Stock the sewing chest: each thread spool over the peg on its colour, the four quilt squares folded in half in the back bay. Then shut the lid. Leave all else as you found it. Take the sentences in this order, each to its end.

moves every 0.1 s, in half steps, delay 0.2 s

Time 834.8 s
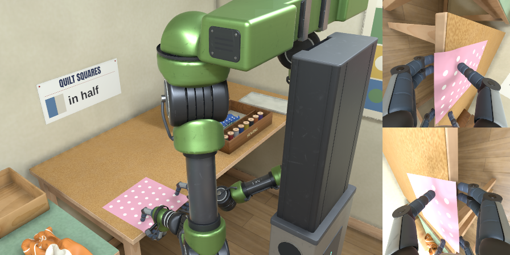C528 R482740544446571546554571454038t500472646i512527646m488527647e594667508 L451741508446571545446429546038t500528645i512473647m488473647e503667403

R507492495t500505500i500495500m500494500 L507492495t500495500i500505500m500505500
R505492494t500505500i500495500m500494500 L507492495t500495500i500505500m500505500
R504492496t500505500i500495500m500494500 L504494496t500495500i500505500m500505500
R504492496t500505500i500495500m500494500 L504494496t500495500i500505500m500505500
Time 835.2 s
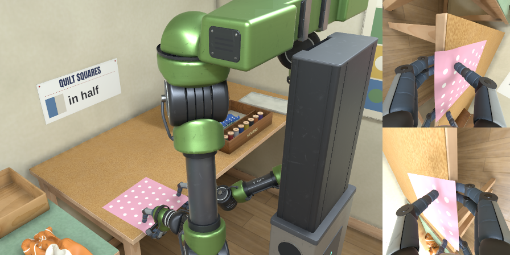C528 R482740544446571546554571454028t500477646i512523646m488522647e595667508 L452740507446571545446429546028t500523645i512478647m488478647e503667402

R504494496t500505500i500495500m500499499 L504492496t500495500i500505500m500505500
R505494494t500505500i500495500m500500499 L507492495t500495500i500505500m500505500
R507494495t500505500i500495500 L507492495t500495500i500505500m500505500
R507492495t500505500i500495500 L507494495t500495500i500505500m500505500
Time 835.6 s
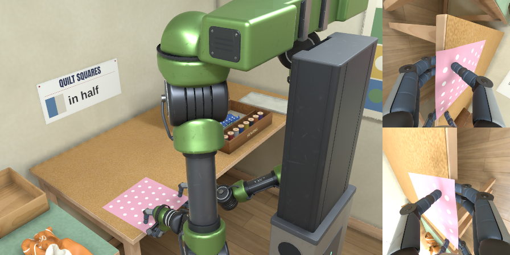C528 R483739543446571546554571454017t500483646i512517646m488518647e596667509 L453739507446571545446429546017t500517645i512483647m488483647e502667400

R505492497t500505500i500495500 L504494496t500495500i500505500m500505500
R504492496t500505500i500495500 L504494496t500495500i500505500m500505500
Rt500505500i500495500 Lt500495500i500505500m500505500
Rt500505500i500495500 Lt500495500i500505500m500506500
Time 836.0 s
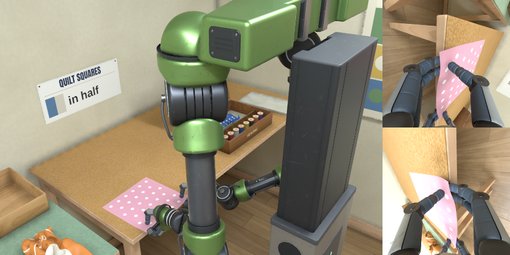C528 R484737542446571546554571454008t500490646i512511647m488518646e598666509 L453738506446571545446429546004t500511645i512490647m488490647e502667399

Ri500495500 L501498499t500495500i500505500m500506500
Rt500503498i500497498m500497499 Lt500495500i500506500m500501500
Rt500505498i500495498m500494499 Lt500494499i500506499m500501499
Rt500505498i500495498 Lt500495498i500504498m500506498
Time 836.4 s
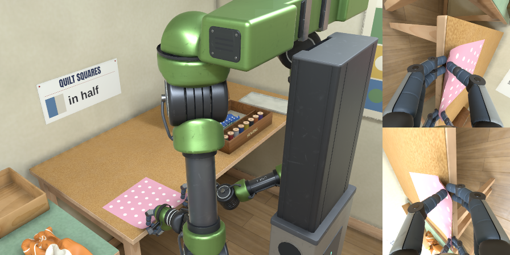C528 R484737542446571546554571454002t500494646i512508647m488518646e598666509 L454737506446571545446429546000t500508646i512493647m488493648e502666399

Rt500505498i500495498m500495499 Lt500492496i500507497m500509497
Rt500506497i500494497
Rt500507497i500493497m500496499 Lm500508497
Ri500492497
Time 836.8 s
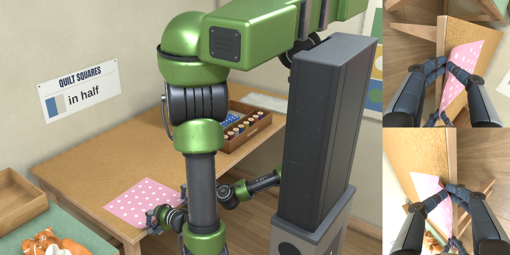C528 R484737542446571546554571454000t500496645i512507647m488513645e598666509 L454737505446571545446430546000t500507647i512493648m488493648e502666398

Rt500508497i500491497m500496499
Rt500509495i500490496m500496498
Rt500510495m500495498
Rt500510495i500489495m500494498
